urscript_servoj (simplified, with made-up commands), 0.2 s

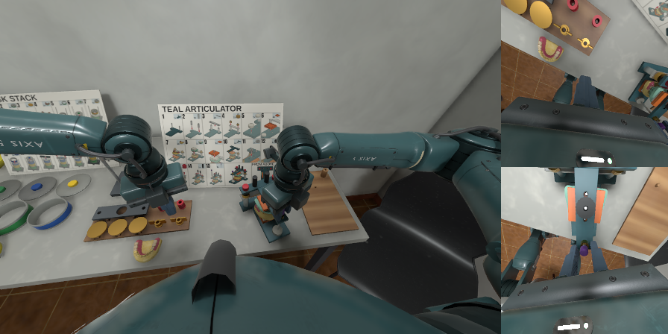R joints 75 41 -84 127 -102 94 -126, 334 -124 128, 0 -1 -100, 50 -86 0, 23. L joints 110 41 -118 123 -84 70 -87, 365 147 152, 0 0 -100, 27 -96 0, 0. Torso joints 410. Base. Head -8 46. Camera 109 -11 539, 69 -10 -72, -14 -99 0
right: servoj([1.3031, 0.7214, -1.4667, 2.2171, -1.7728, 1.6385, -2.1917])
right: rq_move(201)
left: servoj([1.9285, 0.7086, -2.0643, 2.1421, -1.4680, 1.2192, -1.5210])
left: rq_move(255)
set_torso([0.410])
set_base([0.000, 0.000, 0.0000])
set_head([-0.1383, 0.8041])

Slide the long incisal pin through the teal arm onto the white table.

right: servoj([1.3201, 0.7226, -1.4513, 2.2237, -1.7475, 1.6533, -2.1878])
set_base([0.000, 0.000, 0.0003])
